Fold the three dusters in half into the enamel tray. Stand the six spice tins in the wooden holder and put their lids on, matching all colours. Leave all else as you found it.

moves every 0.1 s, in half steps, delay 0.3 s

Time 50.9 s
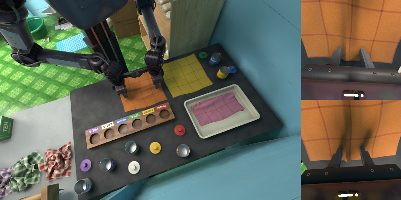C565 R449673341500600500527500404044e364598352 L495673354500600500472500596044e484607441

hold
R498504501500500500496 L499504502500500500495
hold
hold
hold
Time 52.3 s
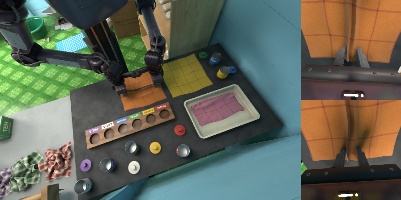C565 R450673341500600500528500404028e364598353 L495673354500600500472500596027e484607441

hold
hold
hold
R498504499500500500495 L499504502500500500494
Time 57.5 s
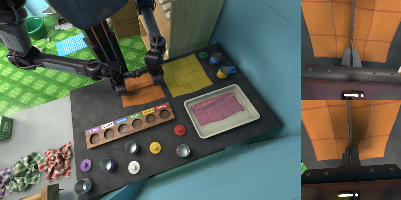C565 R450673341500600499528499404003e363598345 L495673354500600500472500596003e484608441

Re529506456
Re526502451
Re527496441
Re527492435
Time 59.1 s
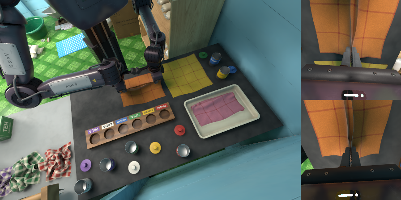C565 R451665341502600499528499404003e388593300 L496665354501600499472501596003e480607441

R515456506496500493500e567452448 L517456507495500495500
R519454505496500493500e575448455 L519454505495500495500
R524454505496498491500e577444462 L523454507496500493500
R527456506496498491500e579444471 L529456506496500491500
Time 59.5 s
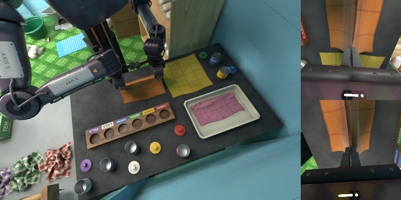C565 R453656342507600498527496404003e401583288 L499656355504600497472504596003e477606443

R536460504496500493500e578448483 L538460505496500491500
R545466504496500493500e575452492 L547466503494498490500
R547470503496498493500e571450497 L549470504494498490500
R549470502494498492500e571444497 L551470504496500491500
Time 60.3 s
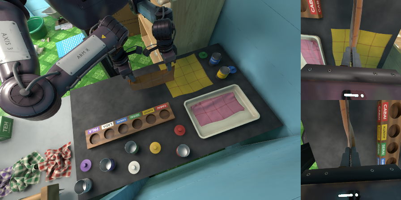C565 R471640343520598491527486405003e433560281 L517640356517598490472514595003e476606441

R547488482495498495500e525452501 L549486483495500496500
R547494474495498496500e515460498 L548492476494500498500
R546496469495500496500e507474498 L547496472494500498500
R544498469494500498500 L547498472494500500500
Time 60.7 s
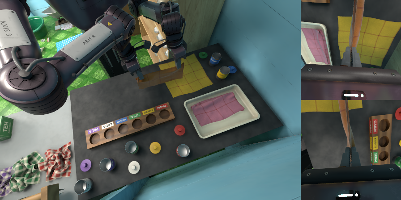C565 R482636341525596488528481406003e441551282 L528635354520597486473519594003e476608435

R546498469494498498500 L547498472494500500500
R546498469497498497500 L546498471494500500500
R546498469497498497500 L547498472494500500500
R544498469495498496500 L546496471494500500500
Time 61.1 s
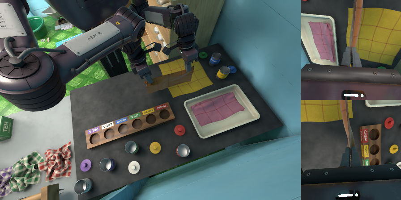C565 R493635334526595484528477407003e443547282 L538635347519597482473523593003e478609425

R544498469495500496500 L546496471494500500500
R546498469495500496500 L547498472492500500500
R547498468495498496500e510490507 L547498472492500500500
R547498468495498496500 L547496474494500500500
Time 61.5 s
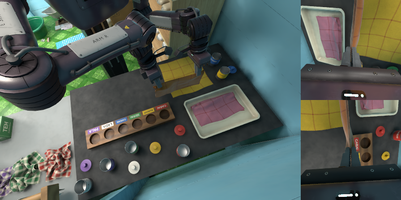C565 R504635327529594482528474408003e443546283 L549635341518596478472526592003e482609415

R544498469494498498500 L547496472494500500500
R544498469494498498500 L546498471494500500500
R545498467495500496500 L546496471494500500500
R545498467495500496500 L547496472494500500500
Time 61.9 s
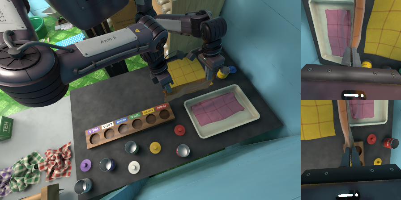C565 R515635320531593479529470409003e446544284 L560635334516595473472531591003e488608406

R544500469495498496500 L547496472494500500500
R544500469493498496500e517496513 L547496472494500500500
R545498467e519492514 L545496473494500500500
R545498467494498498500 L545496473494500500500
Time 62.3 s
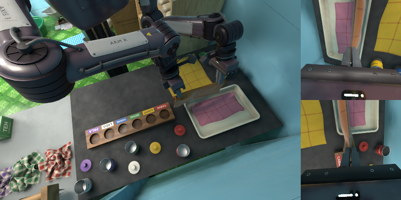C565 R526635313533591476529466410003e449544286 L571635327515594468472535590003e496605399

R545498467494498498500 L547498474493500502500
R544498469495498496500 L547496472493500502500
R542500468495500496500 L546496471494500500500
R540500468495500496500 L544496471492500500500
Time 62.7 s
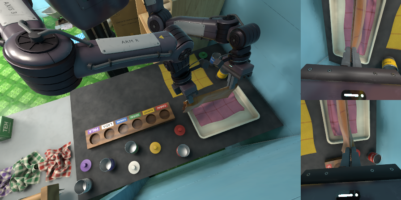C565 R536635306534590473529462412003e453543290 L581635321513592464472538588003e505601394

R538500467492498498500 L541498472492500500500
R537504467492498498500 L537500473492500500500
R530508469493500496500 L532504474491500502500
R523510469493500496500 L527508472491502502500e533470480
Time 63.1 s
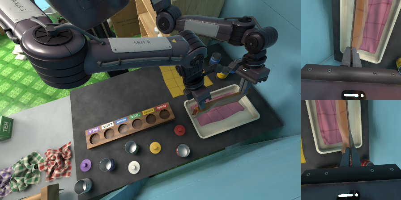C565 R547635299537588469529458414003e457544294 L592635314511591459472542586003e514596389

R517512469492500498500 L520510473491502502500
R512514472492500498500 L515510475491502502500
R509514476492500498500 L514510479491502502500
R508512477494500498500 L514508481494502500500
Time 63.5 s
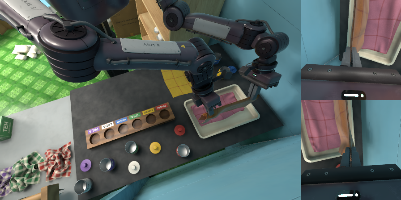C565 R554637293539585465528453416003e461546298 L598637308509588453472547583003e521590386

R506512479494500498500 L511506484494502500500
R503510482494500498500 L508504488494502500500
R502508486 L505502491
R499506489498500499500 L502500492498500499500
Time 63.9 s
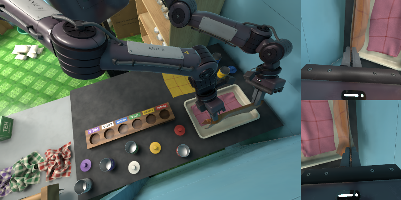C565 R557639288540583462528449418003e462548301 L602640303507585448473551581003e526585384

hold
L496496501498500499500
hold
hold
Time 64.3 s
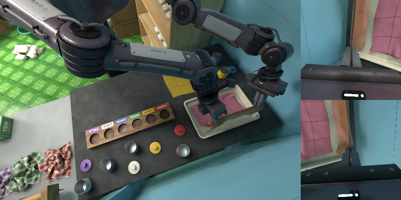C565 R559641286541582460527448419003e463549302 L603641301506584447473553581003e528583384

L498496501500500500500
hold
hold
hold
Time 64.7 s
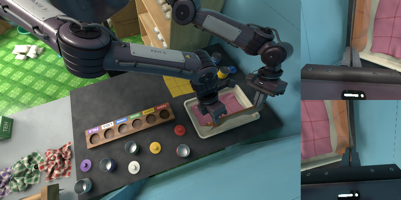C565 R558641286541582460527448419003e463549302 L603641301506584446473553580003e528583384

R492502498 L496500501
R492506498498502499500e506504510 L496504501
R492512498e507506512 L498508501
R492514498498500501500 L497512503
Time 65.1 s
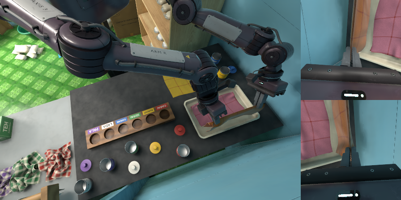C565 R558641286541582460527448419003e463549302 L603641301506584446473553580003e529583384

R490518499498500501500 L495514503498500499500
R489520501 L495516505
R488520507496502499500 L493518510498500499500
R486518513 L491516516
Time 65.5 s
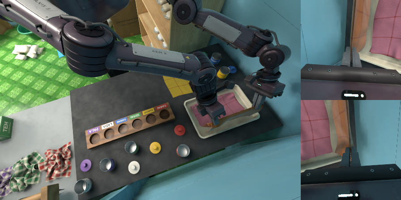C565 R558644286541582459527447420003e464551303 L603644301506584446473554580003e529582384

R484516518498500499500 L492512523497500497500
R484514520496500499500 L488510526
R483514522 L488508526498500499500
R483514522498500501500 L490508526498500499500
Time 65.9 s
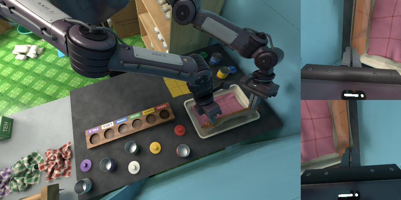C565 R557648289541581458526445421003e464553304 L602648304506583444473555579003e528585386

R485516523498500501500 L490512526496500499500
R485516523496500499500 L491514524
R485516523 L491512524
R484516520 L490512526499498498500
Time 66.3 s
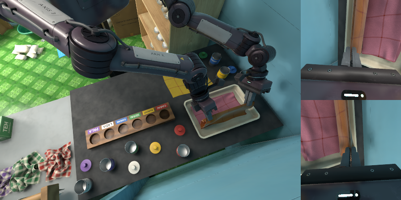C565 R555651294541580456526443422003e464555305 L600651309506582443474556578003e524590389

R484516520498500501500 L489512524
R484516520 L489514524498500499500
R486518521496502499500 L491514524496500499500
R488518521e497524512 L493514525
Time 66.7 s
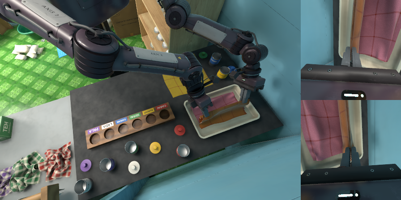C565 R553655299542579455526442423003e464557307 L598655314507581442474558578003e521594392

R485518523 L491514524498500499500
R484518520498500499500 L492512523498500499500e493504504
R486518521496500499500 L492514523499500498500
R486518519496500501500e498524516 L492516523497498497500
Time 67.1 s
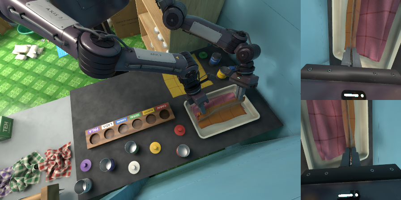C565 R552658304542578454525441423003e464561309 L597658319507580440474559576003e519597395

R487516517e493526510 L492514523
R487516517498500499500e493522509 L492512521498500499500
R488514513 L493510517
R488510511 L494510515
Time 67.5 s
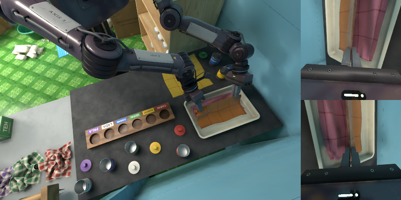C565 R550662308543577452525439425003e463565311 L595662323508579439475561575003e515599397

R490508507 L495506511
R490506506 L496502507
L498498506
L499498504
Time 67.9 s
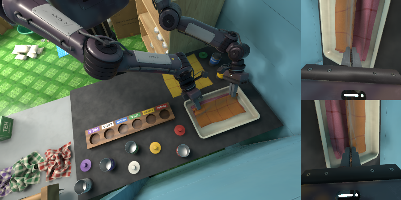C565 R549665311543576452525439425003e463567312 L594665326508579439475561575003e514600399

hold
hold
R493502502 L499496504
R492502506 L498498508
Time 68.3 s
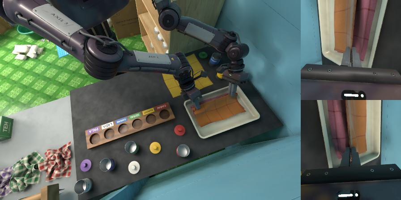C565 R549665311543576452525439425003e463567312 L594665327507579439475561575003e514600399

R492502506 L495498509
R492500506 L497498510
R490500506 L498498508499498498500
R490502506 L498500508
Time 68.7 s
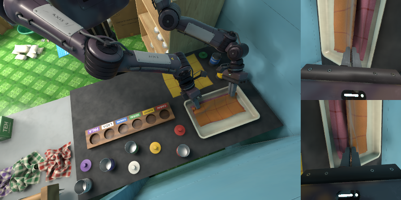C565 R549665312543576452525439425003e463568313 L594665328508579439475561575003e514600399

L496498505500498500500
R494500500
hold
hold
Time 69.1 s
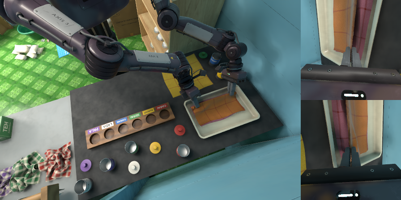C565 R548666314543576452525439425003e463568313 L593665329508578438475562575003e513601400

R494500500498500501513 L499496502500500500513
hold
R492500498500502500500
hold
R496498499500500500500
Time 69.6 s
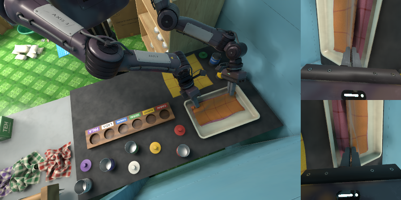C565 R549666314543576451525438426003e463568314 L594665329508578438474561575003e513601400

hold
R497494503 L496496501
R495490505 L495490505
R494484507 L494484507500500500503
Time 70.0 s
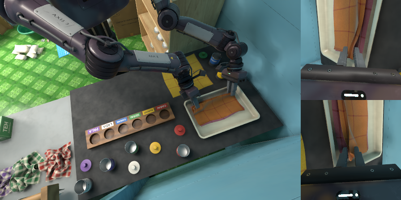C565 R548666314543576451525438425016e463568313 L594665329508578438474561575016e513601400

R495480509 L493478509
R495476511500500500504 L493476510500500500505
R493476510 L494476513
R493476510500500500508 L493476510500500500503
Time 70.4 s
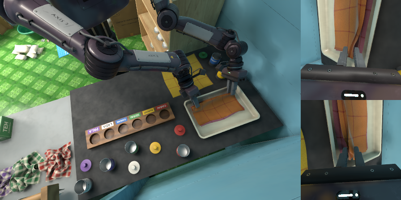C565 R548663315543576451525438425016e462567312 L593663330508578438474561575016e512601400

R493478510 L493476510
R495478509 L493478509
R496482507 L496482507
R496488505 L496488505
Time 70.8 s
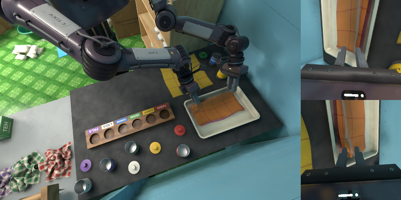C565 R547659317543576451525438425024e462566310 L592658332508578439474561575024e510602400

hold
L498498501500500500503
hold
hold
